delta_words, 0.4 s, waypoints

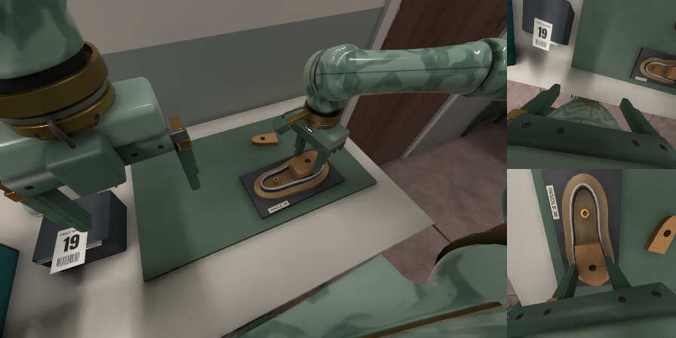R 127 386 328, 0 100 0, -57 0 82, 49. L -128 212 125, 0 100 0, 90 0 44, 110. Camera 453, 0 79 62, 100 0 0

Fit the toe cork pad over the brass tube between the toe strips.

R right 1 near 4 tipaway 0 close 8 L right 0
